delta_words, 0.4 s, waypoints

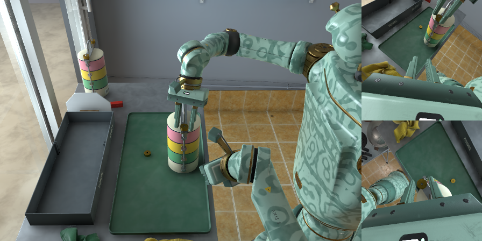R 13 661 775, -12 93 -34, -95 -1 32, 34. L 76 644 588, -35 71 62, 87 0 50, 22. Base. Camera 906, 0 64 77, 100 0 0

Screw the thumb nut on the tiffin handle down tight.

R down 2 away 1 tipaway 20 tipright 7 L right 0 B500500500
